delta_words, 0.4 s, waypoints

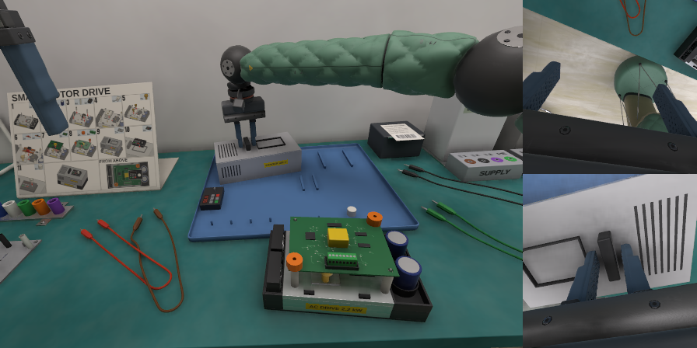R -64 311 679, 0 100 0, -98 0 -21, 27. L -255 68 216, 0 100 0, 99 0 16, 110. Camera 1251, -4 53 85, 100 7 0

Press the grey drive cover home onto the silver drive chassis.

R down 2 near 1 tipaway 0 close 27 L right 0
